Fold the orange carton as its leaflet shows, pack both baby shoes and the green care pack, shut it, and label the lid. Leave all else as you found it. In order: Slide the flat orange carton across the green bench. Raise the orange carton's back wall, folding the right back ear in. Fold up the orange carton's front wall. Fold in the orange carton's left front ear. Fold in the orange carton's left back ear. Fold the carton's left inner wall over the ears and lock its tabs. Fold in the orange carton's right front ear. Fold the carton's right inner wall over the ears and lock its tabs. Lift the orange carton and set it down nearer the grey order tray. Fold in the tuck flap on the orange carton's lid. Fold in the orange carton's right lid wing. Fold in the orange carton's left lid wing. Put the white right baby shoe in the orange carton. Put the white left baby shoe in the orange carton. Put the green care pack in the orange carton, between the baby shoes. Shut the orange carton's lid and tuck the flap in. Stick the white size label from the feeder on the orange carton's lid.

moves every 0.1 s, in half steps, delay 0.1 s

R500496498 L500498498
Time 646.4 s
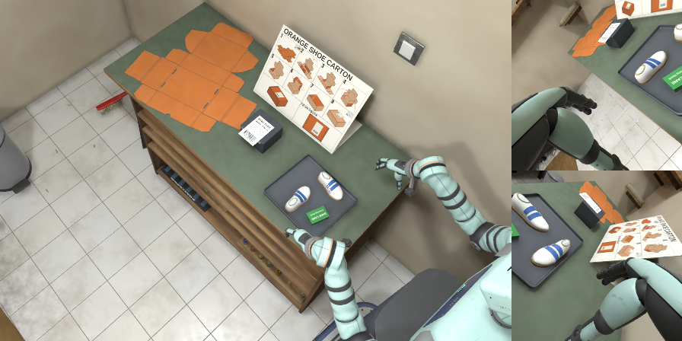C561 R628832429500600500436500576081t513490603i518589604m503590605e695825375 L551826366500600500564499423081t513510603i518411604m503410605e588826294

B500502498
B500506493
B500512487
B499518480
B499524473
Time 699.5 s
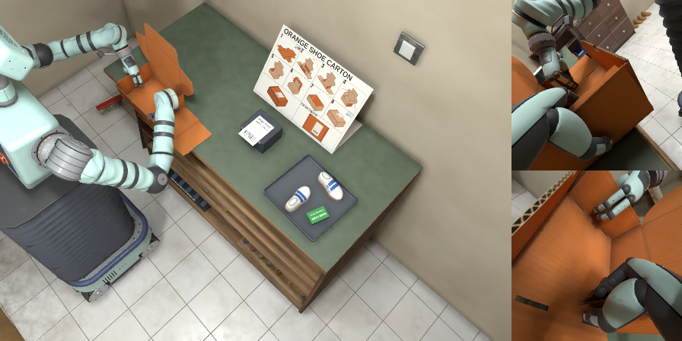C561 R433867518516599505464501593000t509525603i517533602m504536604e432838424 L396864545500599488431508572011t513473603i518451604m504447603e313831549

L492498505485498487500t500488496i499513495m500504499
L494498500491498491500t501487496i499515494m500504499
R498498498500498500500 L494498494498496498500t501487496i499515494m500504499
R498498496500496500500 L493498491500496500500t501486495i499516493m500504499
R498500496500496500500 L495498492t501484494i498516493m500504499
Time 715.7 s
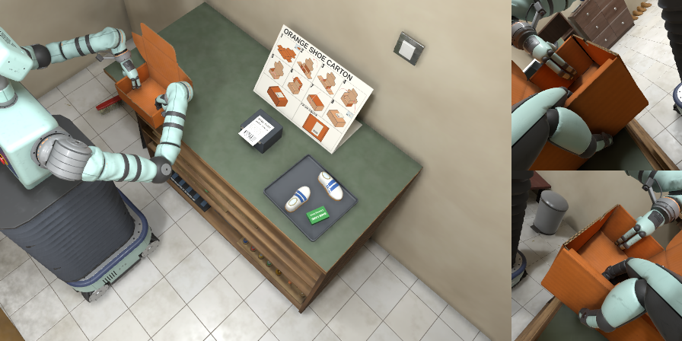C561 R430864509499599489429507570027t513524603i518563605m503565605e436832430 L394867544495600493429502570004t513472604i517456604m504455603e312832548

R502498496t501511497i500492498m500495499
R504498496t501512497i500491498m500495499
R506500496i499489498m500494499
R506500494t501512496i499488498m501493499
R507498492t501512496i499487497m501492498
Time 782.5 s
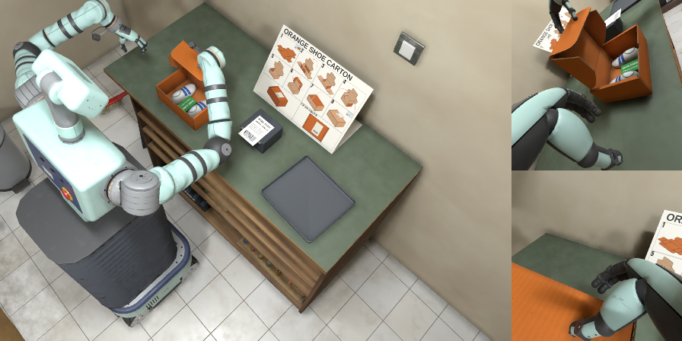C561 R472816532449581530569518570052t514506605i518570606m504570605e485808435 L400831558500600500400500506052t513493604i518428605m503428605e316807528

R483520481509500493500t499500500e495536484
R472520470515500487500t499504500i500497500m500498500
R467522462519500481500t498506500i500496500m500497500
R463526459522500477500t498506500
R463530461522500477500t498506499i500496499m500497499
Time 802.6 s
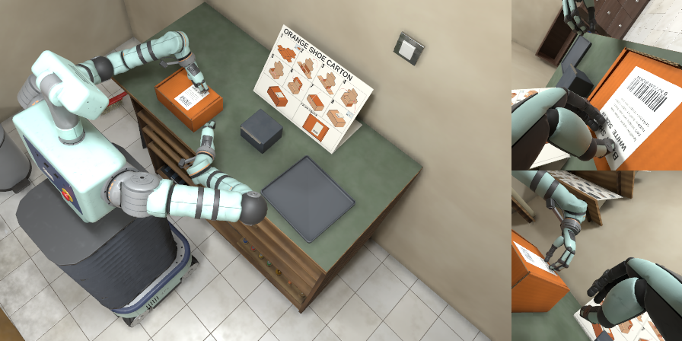C561 R477839476512570570511429569014t512526604i517553605m503553605e512789380 L462847528508599509431500572022t512478605i518443605m503444605e376819525

L459478461
L444484444
L442490442
L455500455
L476514474
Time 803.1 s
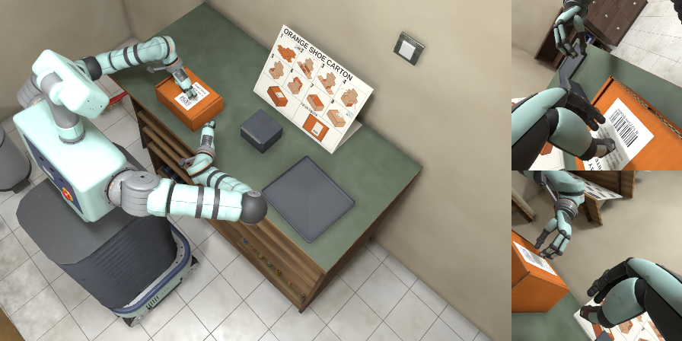C561 R476839475512570570511429569014t512526604i517553605m503553605e512789380 L450844516509599510430499572022t513478605i518443605m503444605e364823527

L489524489
L494528496
L498518498e501516486
L496512500
hold
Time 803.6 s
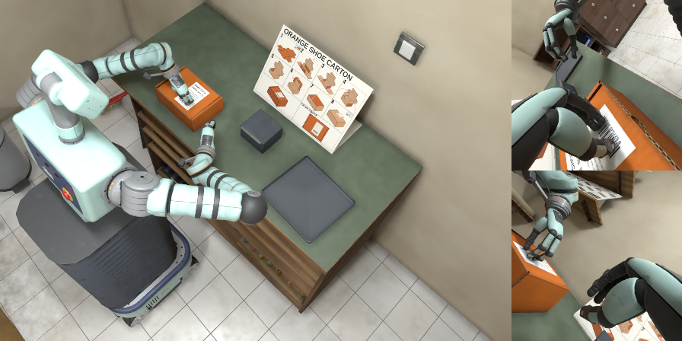C561 R476839475512570570511429569014t512526604i517553605m503553605e512789380 L449848515509599509430500572022t512478604i517445605m503444605e362826525

Li501498501
R500498502
hold
Lt501499500i501497501
R496496500
Lt502499500
R498498502
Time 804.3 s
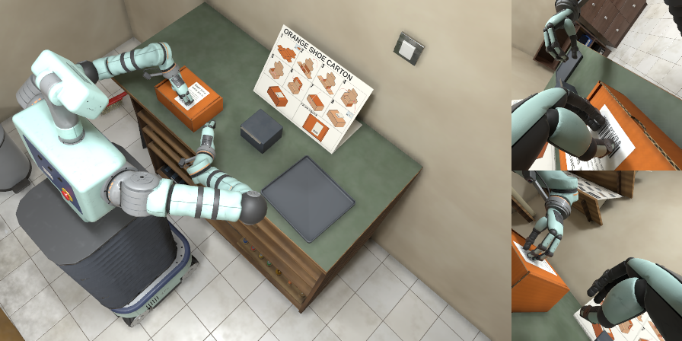C561 R476839475512570570511429569014t512526604i517553605m503553605e512789380 L449848515509599508430500572022t512478604i517445605m503444605e362826525

Li501496501
hold
Rt500497500i500503500m500503500 L496506500t502502500i501493501m500497500
Rt500491500i500508500m500509500 L494480504t502509500i501486501m500491500
Rt500486500i500514500m500514500 L485450507t502517500i501479500m500486500
Rt500483500i500516500m500515500 L464444522t499514500i500486500m500487500
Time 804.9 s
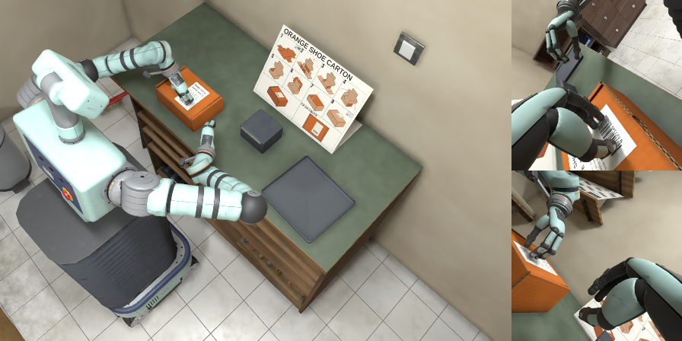C561 R477839476512570570511429569028t512519605i517560605m503560605e512789380 L448843516508599509430500572039t514485605i519432606m503436606e361823527

Ri500512500m500512500 L441460538i499495500
L420472555t499503500i499501500e433480517
L405478568i500503500e421480513
L399480573e415476508
L399480573i500501500e418470504
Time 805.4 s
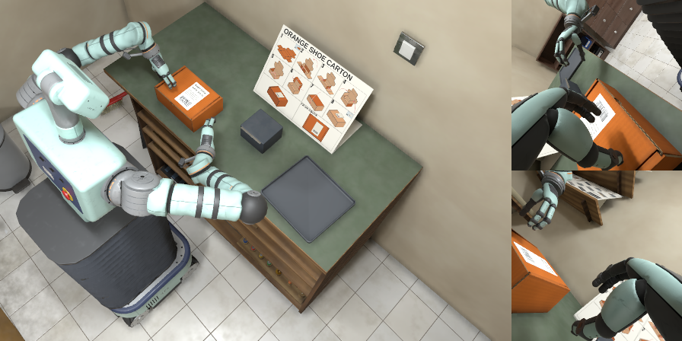C561 R476839476512570570511429569052t512507605i517572605m503572605e512789380 L427836532509599509430500572053t513494605i518428606m503428605e342816532

L399480571e422468501
L405480566e434468499
L441486542
L479494515
hold
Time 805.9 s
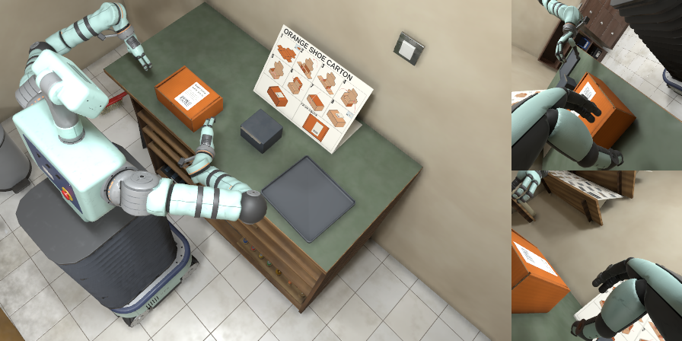C561 R476839476512570570511429569053t512507605i517572605m503572605e512789380 L408832545509599509431500572053t513494605i518428606m503428605e328810531

hold
hold
hold
R498496496 L496498498
hold
R498498496
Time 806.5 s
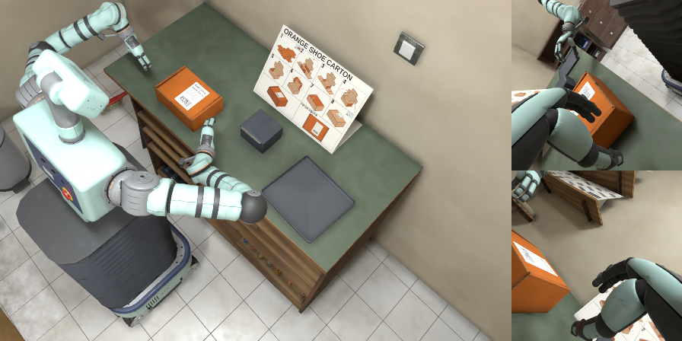C561 R476839476512570570511429569053t512507605i517572605m503572605e512789380 L408833545509599509431500572053t513494605i518428606m503428605e327810531

hold
hold
hold
hold
hold
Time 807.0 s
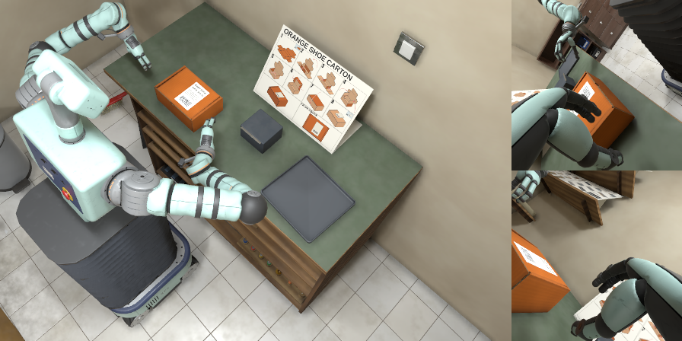C561 R476839475512570570511429569053t512507605i517572605m503572605e512789380 L408833545509599509431500572053t513494605i518428606m503428605e327810531

hold
hold
hold
hold
hold
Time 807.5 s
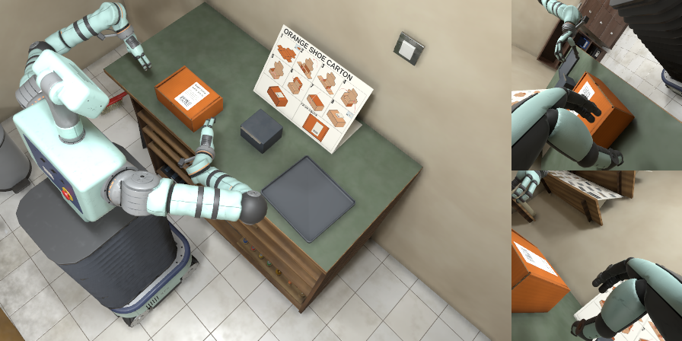C561 R476839475512570570511429569053t512507605i517572605m503572605e512789380 L408833545509599509431500572053t513494605i518428606m503428605e327810531

done
